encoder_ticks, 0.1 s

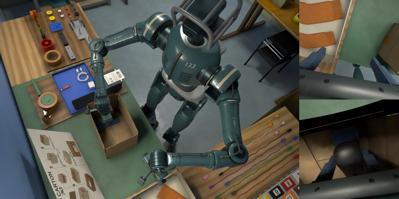R joints 64 34 -88 91 68 -79 76, 460 -151 55, 0 -1 -100, -30 -95 1, 63. L joints 87 47 -84 89 88 -94 32, 510 256 247, -1 0 -100, -17 -99 0, 110. Torso joints 470. Base. Camera 742 317 1268, -41 -28 -87, -71 70 11
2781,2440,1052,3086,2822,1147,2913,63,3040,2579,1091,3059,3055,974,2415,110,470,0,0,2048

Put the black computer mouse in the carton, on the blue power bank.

2764,2432,1048,3065,2809,1165,2907,73,3040,2579,1091,3058,3054,973,2415,110,470,0,0,2048
